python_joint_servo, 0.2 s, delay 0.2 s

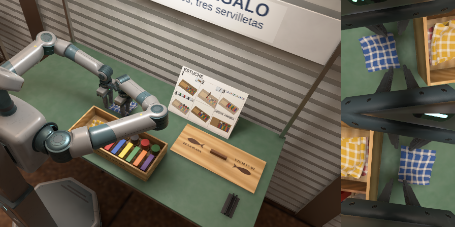R joints 92 40 -101 109 88 -80 -21, 575 -192 46, 1 1 -100, 100 1 1, 34. L joints 98 5 -109 90 98 -72 -7, 575 -68 46, 0 0 -100, -100 0 0, 35. Torso joints 696. Base. Camera -308 -882 1390, 59 26 -77, 49 -87 8
right.servo_j([1.604, 0.696, -1.766, 1.901, 1.529, -1.390, -0.370])
right.gripper.move(0.034)
left.servo_j([1.707, 0.090, -1.905, 1.579, 1.706, -1.251, -0.122])
left.gripper.move(0.035)
torso.move(0.696)
base.move(0.000, 0.000, 0.000)

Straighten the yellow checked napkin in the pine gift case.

right.servo_j([1.597, 0.695, -1.768, 1.899, 1.523, -1.385, -0.372])
left.servo_j([1.703, 0.090, -1.907, 1.581, 1.699, -1.246, -0.119])
